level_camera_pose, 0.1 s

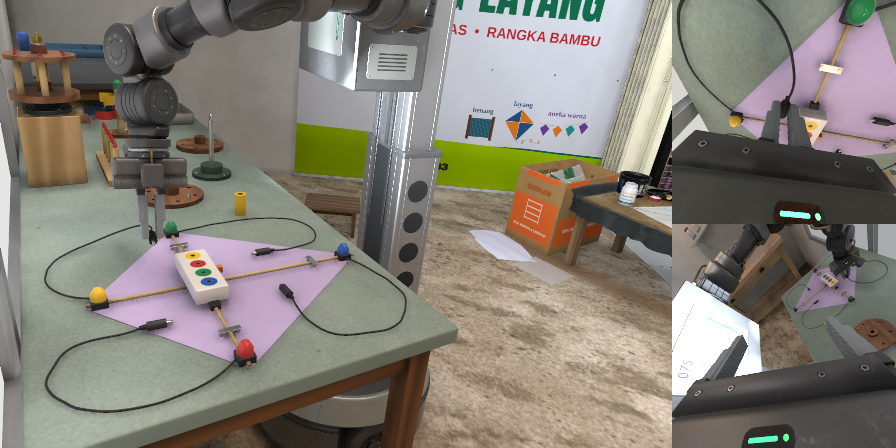R -234 3 1253, 44 41 -80, -87 41 -27, 110. L -277 368 758, 5 97 -24, 90 5 43, 12. Camera 431, 3 40 92, 100 -8 0
R442501563544541420413541473110 L431592439505597476590505543012

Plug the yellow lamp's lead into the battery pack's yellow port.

R442501563543541420413541473110 L433585439495599489587510549000
